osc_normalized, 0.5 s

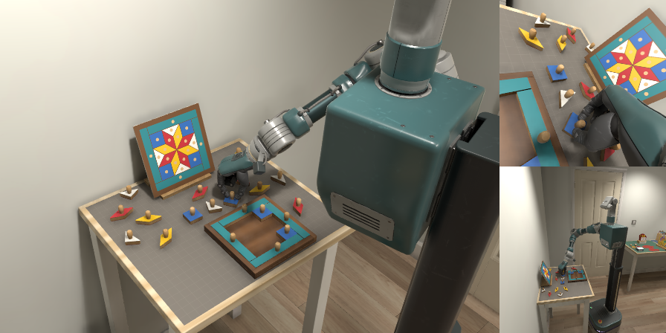R 482 -159 28, 0 0 -100, 92 39 0, 5, tips 15 32 124, 16 61 126, 6 43 74, -10 40 66, -21 39 59. Camera -163 673 923, 46 -65 -61, -80 -60 3

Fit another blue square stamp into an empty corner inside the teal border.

[0.005, 0.000, 0.024, 0.000, 0.000, 0.000, 1.00, 0.007, 0.038, -0.015, 0.009, -0.043, -0.014, 0.005, -0.001, -0.021, 0.000, 0.000, -0.016, -0.001, 0.000, -0.018]
